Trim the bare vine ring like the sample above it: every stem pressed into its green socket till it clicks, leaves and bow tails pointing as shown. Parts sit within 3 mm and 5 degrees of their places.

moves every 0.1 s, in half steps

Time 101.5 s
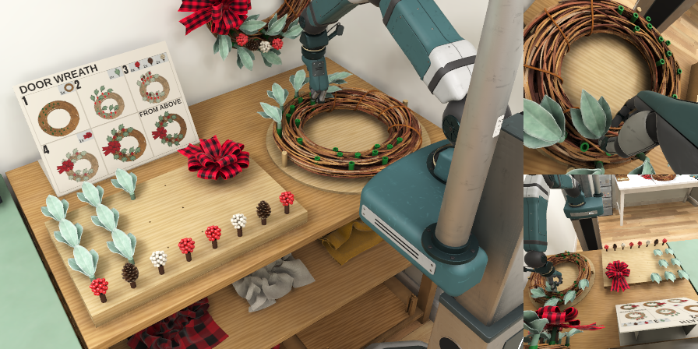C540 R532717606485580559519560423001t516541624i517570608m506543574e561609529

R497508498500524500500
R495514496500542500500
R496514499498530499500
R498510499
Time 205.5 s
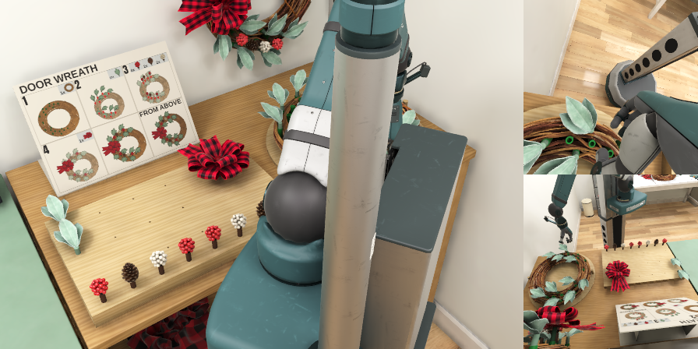C540 R572706534499580560502560420022t517518608i518567607m506543574e540589465

R473480490500488500500t500505498
R463490486499482502500t501506499
R460494483499482502500
R458498482500482500500t500504499i500495499m500500499
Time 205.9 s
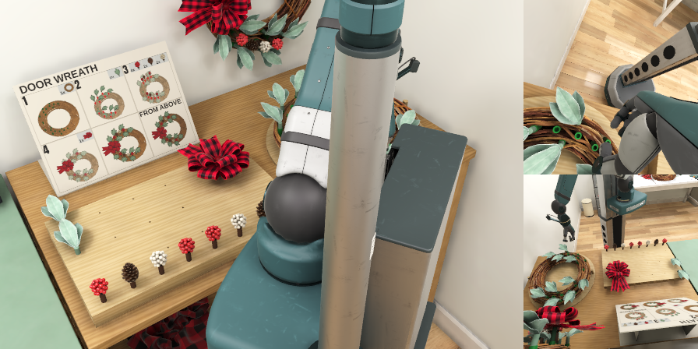C540 R564703531492580559511560421015t517525606i518567607m506543575e536584462

R451500479500476500500t501510496i502488495m500500497
R437500474500470500500t500501499i500497499m500500499
R416500466500462500500t500499501i499505501m500500501
R398498461500456500500
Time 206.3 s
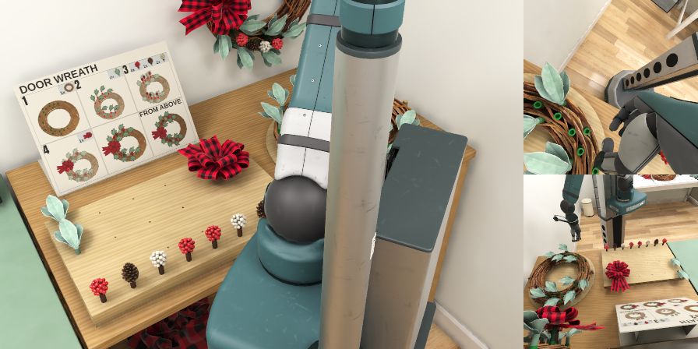C540 R549703526479580556528560425009t517529605i518562606m506543573e530579458

R388498456500452500500i499505502
R387500455499448502500
R390500455497448500500
R388500456500448500500
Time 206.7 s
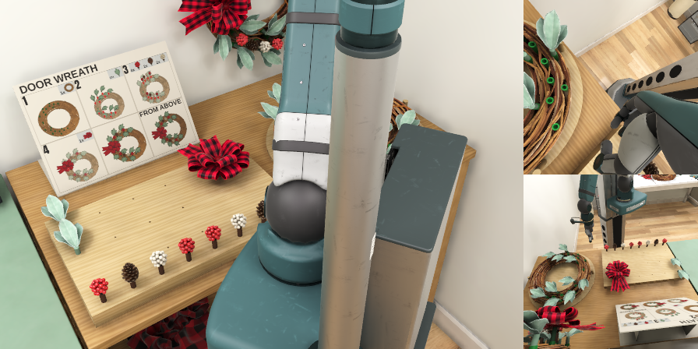C540 R524703516459580544554560441013t517527606i517567608m506543574e519574453

R387500455500450500500
R384498456500450500500
R384498458500448500500
R384500458498448499500
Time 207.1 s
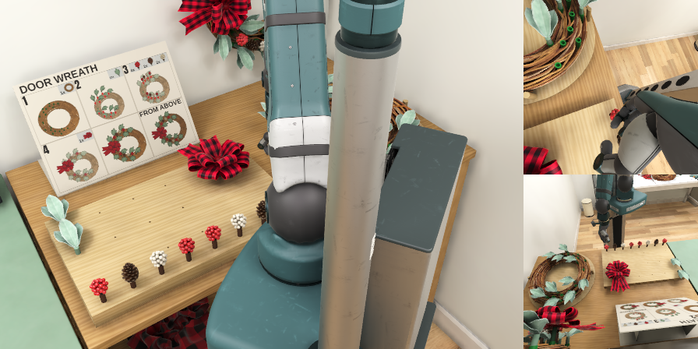C540 R498702505445580526572560466013t517527606i517567608m506543574e509570448

R384498458500448500500
R384498458500448500500
R383500457500450500500
R382500459500450500500
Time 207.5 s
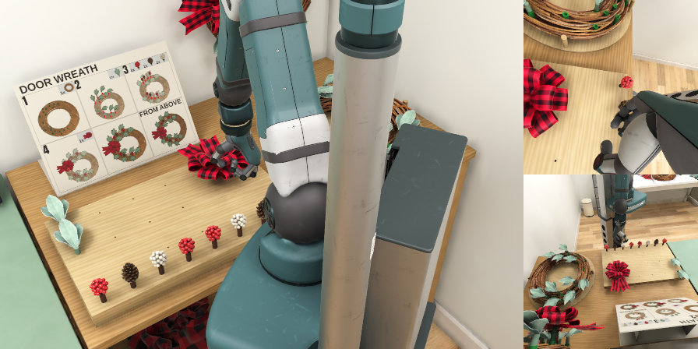C540 R472702495440580503580560496013t517527606i517567608m506543574e498570444

R382498459500448500500
R382498459500448500500
R382500459500448500500
R379500459500450500500
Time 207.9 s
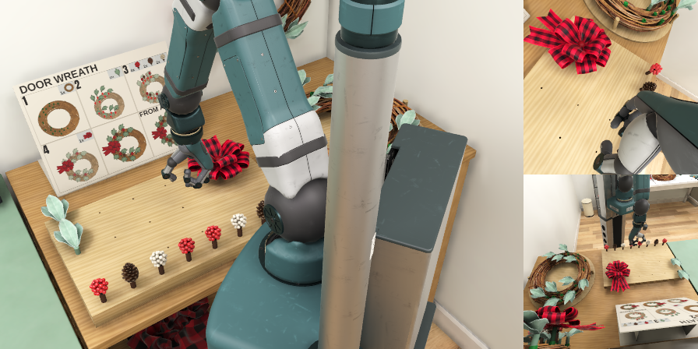C540 R447702484443580480575560527013t517527606i517567608m506543574e487572442

R379498459502450501500
R379498459502450501500
R377498458500448500500
R377500458500448500500
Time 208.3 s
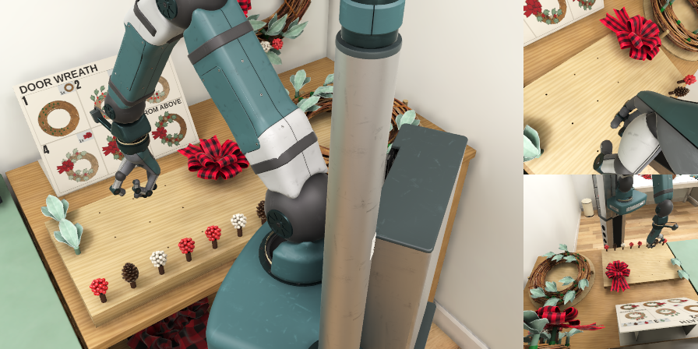C540 R421702474455580460559560553013t517527606i517567608m506543574e474576439

R383504460502452501500
R395512464502458501500
R415536471502466501500
R440558481502476501500
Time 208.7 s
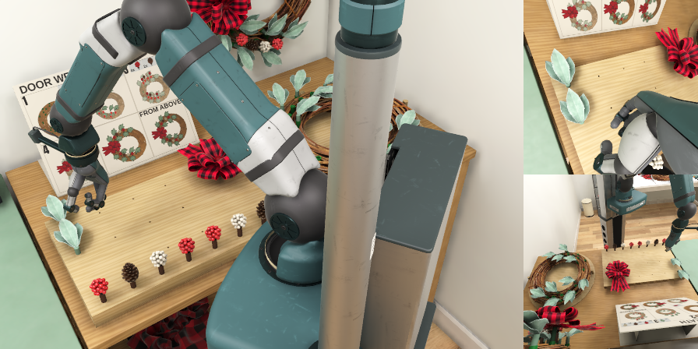C540 R399706465471580447539560570013t517527606i517567608m506543574e461585438

R466560493502488501500
R488548499
R499526502502500501500
R500508500
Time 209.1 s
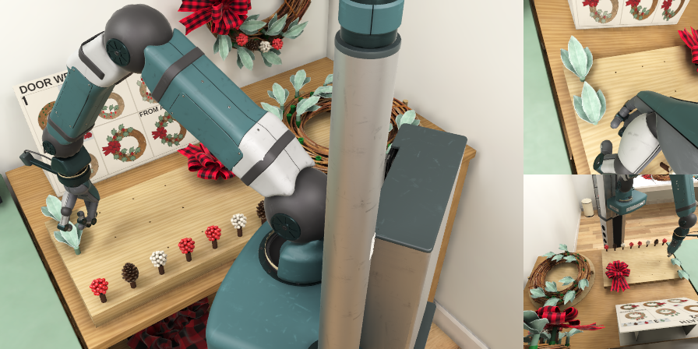C540 R395716464474580446535560572013t517527606i517567608m506543574e455592440

R500502500500500500500
hold
Rt501502505
Rt501515505
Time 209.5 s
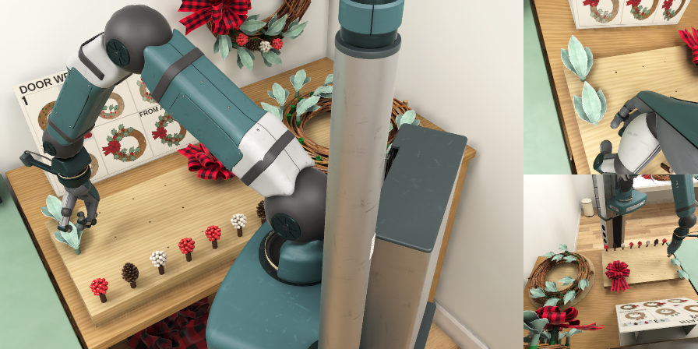C540 R395716464474580446535560572013t517527607i517567608m506543574e455592440

Rt501516504
Rt500512503
Rt500504503
Rt499500504
Rt499499504
Rt499498504
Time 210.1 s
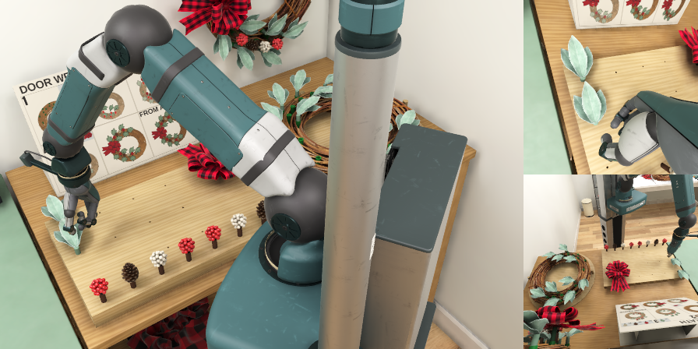C540 R395716464474580446535560572001t516539618i517567608m506543574e455592440

Rt499498504
Rt500497503
Rt500497503
hold
Rt499498502
R500504500t499498502
R500518500t499498502
R499536502t499498502
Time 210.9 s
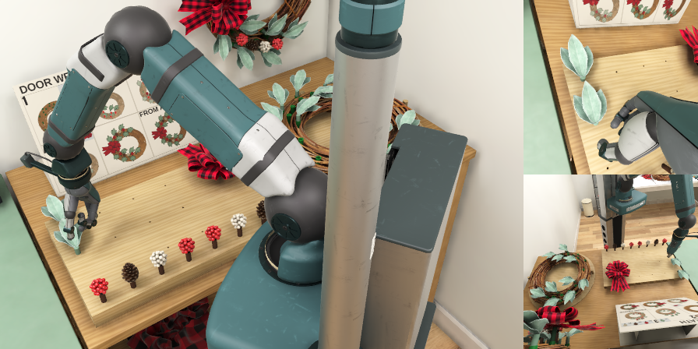C540 R395718464474580446535560572005t516535622i517567608m506543574e454594440

R499546502t500498501
R499550502t500498501
R500542500t500498501
R500530500
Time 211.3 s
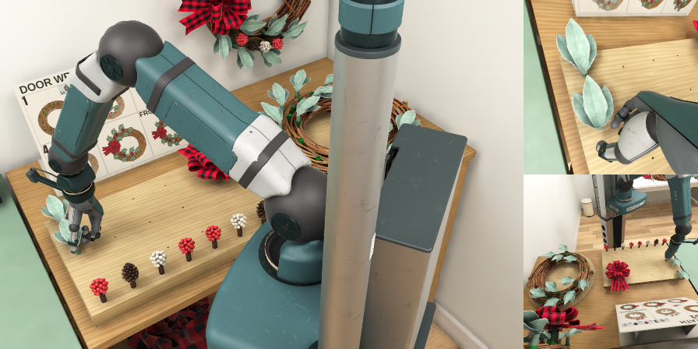C540 R394728464474580446535560572007t515533624i517567608m506543574e450600442

R493516503
R486508505t500499500
R484504501
R484500498
